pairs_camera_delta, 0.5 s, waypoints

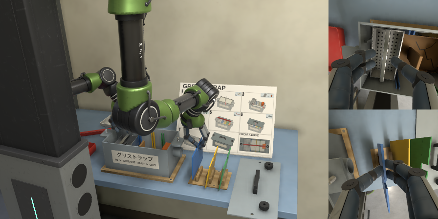R 132 133 1353, 24 85 47, 91 -4 -40, 0, tips 0 -6 144, 12 8 146, -12 8 146. L -171 81 1468, -2 85 52, 95 18 -26, 27, tips 0 23 146, 12 -22 147, -12 -22 147. Base. Camera 831, -6 -91 -42

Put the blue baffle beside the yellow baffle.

R: position x=+1 y=+25 z=+13 rotation rx=-0.2 ry=-0.6 rz=+0.2 thumb thumb_x=+0 thumb_y=+31 thumb_z=-21 index index_x=+0 index_y=-26 index_z=-15 middle middle_x=+0 middle_y=-28 middle_z=-16 | L: position x=+0 y=+0 z=+0 grip=+1 thumb thumb_x=+0 thumb_y=+0 thumb_z=+0 index index_x=+0 index_y=-1 index_z=+0 middle middle_x=+0 middle_y=+0 middle_z=+0 | base forward=+0 left=+0 turn_left=+0.0
